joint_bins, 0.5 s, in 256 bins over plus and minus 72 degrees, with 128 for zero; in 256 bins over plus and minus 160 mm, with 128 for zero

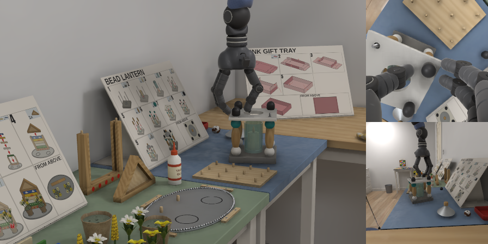R joints -24 118 13 117 -67 17 118, 587 -570 172, -1 0 -100, 98 21 -1, 42, tips 0 -33 176, 15 32 178, -15 32 178. Torso joints 642. Base. Camera 729 1198 538, 1 -97 -23, -100 -1 -2

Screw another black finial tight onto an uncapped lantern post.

131 133 120 128 136 130 35 71 128 128 128 128 128 128 128 128 128 128 128 128 128
